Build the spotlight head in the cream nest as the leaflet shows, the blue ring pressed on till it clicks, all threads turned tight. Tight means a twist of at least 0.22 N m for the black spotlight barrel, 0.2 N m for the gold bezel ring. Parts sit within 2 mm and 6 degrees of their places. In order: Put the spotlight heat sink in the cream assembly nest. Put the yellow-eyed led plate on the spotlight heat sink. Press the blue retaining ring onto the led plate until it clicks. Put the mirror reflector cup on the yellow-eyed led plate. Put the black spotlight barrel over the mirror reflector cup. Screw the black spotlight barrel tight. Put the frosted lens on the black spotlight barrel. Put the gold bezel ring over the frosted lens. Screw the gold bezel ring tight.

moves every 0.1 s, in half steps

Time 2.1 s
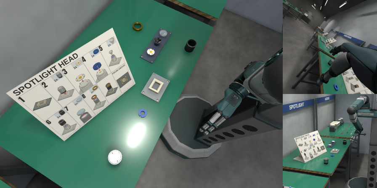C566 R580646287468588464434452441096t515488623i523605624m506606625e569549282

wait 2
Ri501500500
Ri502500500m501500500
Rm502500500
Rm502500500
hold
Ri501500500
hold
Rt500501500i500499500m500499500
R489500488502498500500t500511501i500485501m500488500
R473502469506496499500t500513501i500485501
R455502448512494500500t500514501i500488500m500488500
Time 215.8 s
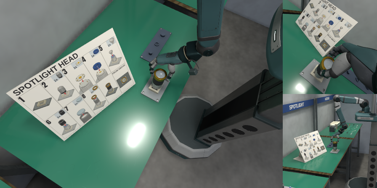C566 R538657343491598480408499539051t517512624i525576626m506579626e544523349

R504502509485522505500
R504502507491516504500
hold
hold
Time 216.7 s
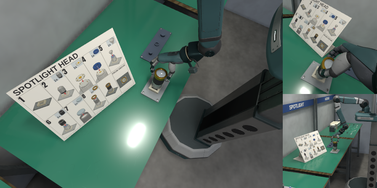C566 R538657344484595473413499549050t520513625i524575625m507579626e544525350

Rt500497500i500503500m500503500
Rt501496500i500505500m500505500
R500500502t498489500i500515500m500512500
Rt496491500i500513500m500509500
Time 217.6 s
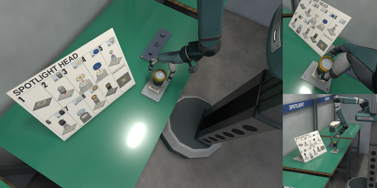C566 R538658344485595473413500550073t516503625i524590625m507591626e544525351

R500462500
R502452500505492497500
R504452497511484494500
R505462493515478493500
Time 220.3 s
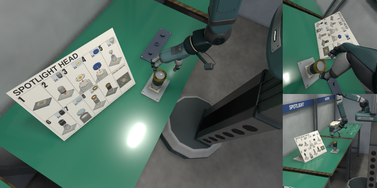C566 R540643342499600507400500497067t515505625i524587625m507587626e550503344

R491530498521470502500t500503500
R492530500521470504500t500501500i500498500m500498499
R494530499521472504500t500508500i500495500m500495499
R494532499517476503500t500501500i500499500m500498500
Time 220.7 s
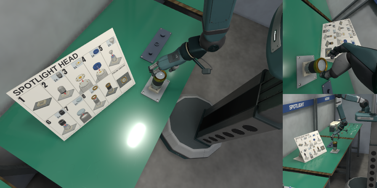C566 R538648342495598520402500478061t515508625i524584625m507584625e547510343

R496534499513482504500t500509500i500496500m500496500
R498532500507490503500t500498499i500503500m500503500
R500528500
R500524500i500503500
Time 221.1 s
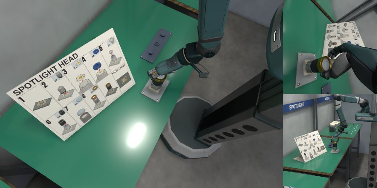C566 R538656342492596525405500470061t515509624i524585625m507585625e545518342

R500520500t500497500
R500512500
R500504500
hold
Rt500501500
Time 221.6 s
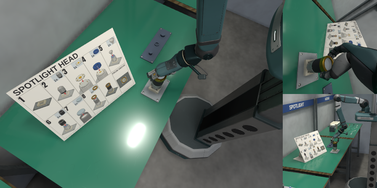C566 R538658342492596525405500470063t515508624i524586625m507586625e544521342

hold
R500500500
Rt500506500i500495500m500495500
hold
Rt500501500i500495500m500495500
R500500500500502500500i500495500m500499500
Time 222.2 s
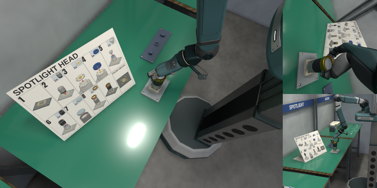C566 R538658342492596525405500470056t515510624i524581626m507581625e544521342

R500500500498502500500i500495500m500501500
Ri500499500m500500501
R500500500500502498500t501513499i500496499m500495499
Rt502524498i499491499m500489498
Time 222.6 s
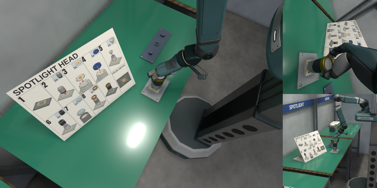C566 R538658342493597524404500471055t515510624i524579625m507581625e544521342

R498500500498504498500t502531495i499486498m499486497
R498498502492512500500t502529495i498485498
R497498505485520497500t503530494i498483497m500484496
R497498505479530496500i498484497
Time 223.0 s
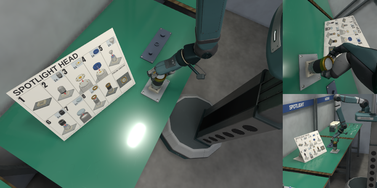C566 R538658342496598519402500479052t513512624i524578625m506580625e544520343

R497498507475536497500m500485496
R500498508477534498500t508531493
R500498508482528500500t512531494
R500498508490518500500t515531494
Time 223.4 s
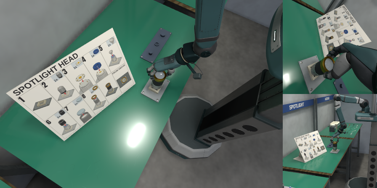C566 R537658342500600503400500502050t504513623i525576625m507580625e545519345

Rt518531494
Rt520532494
hold
Rt516524497i497490498m498488498
Rt505508500i499497500m499496500
Rt499499500i500501500m500501500
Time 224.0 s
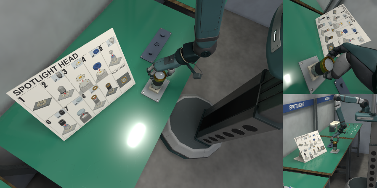C566 R537658342500600503400500502052t505512624i525576625m507580625e545519345

Rt500497500i500503500m501503500
Rt500496500i500505500m501505500
Rt506490500i499514500m500512500
Rt509492500i499511500m499507500
